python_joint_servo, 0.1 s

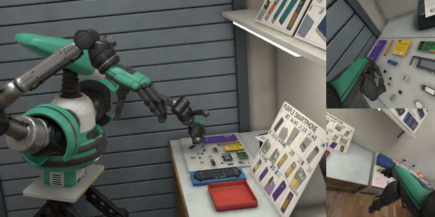R joints 20 118 20 94 -65 83 -167, 414 -413 1301, 0 0 -100, 100 0 0, 96, tips 15 -12 123, 21 106 124, 4 106 125, -13 107 122, -28 104 102. L joints 89 99 -99 126 45 -87 109, 364 484 899, 1 0 -100, -27 -96 0, 3, tips 18 -34 106, 19 -58 108, 6 -45 64, -10 -42 57, -22 -42 52. Torso joints 256. Base. Camera 797 -1554 1650, -26 93 -27, 96 25 -9
right.servo_j([0.349, 2.053, 0.357, 1.640, -1.135, 1.455, -2.915])
right.gripper.move(0.096)
right.move_thumb(0.015, -0.012, 0.123)
right.move_index(0.021, 0.106, 0.124)
right.move_middle(0.004, 0.106, 0.125)
right.move_ring(-0.013, 0.107, 0.122)
right.move_little(-0.028, 0.104, 0.102)
left.servo_j([1.559, 1.721, -1.720, 2.206, 0.792, -1.520, 1.894])
left.gripper.move(0.003)
left.move_thumb(0.018, -0.034, 0.106)
left.move_index(0.019, -0.058, 0.108)
left.move_middle(0.006, -0.045, 0.064)
left.move_ring(-0.010, -0.042, 0.057)
left.move_little(-0.022, -0.042, 0.052)
torso.move(0.256)
base.move(0.000, 0.000, 0.000)

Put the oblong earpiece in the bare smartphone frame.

left.servo_j([1.548, 1.725, -1.706, 2.232, 0.767, -1.428, 1.771])
left.gripper.move(0.000)
left.move_thumb(0.018, -0.036, 0.105)
left.move_index(0.019, -0.054, 0.105)
left.move_little(-0.021, -0.041, 0.052)
